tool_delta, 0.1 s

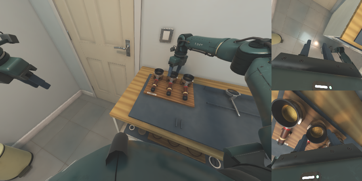R 266 356 541, -1 100 -1, 88 1 47, 66. L -372 231 268, 5 95 30, 99 0 -17, 39. Base. Camera 457, 0 70 72, 100 0 0

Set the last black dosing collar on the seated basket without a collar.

R500500500500500500513 L500500500 B500500500
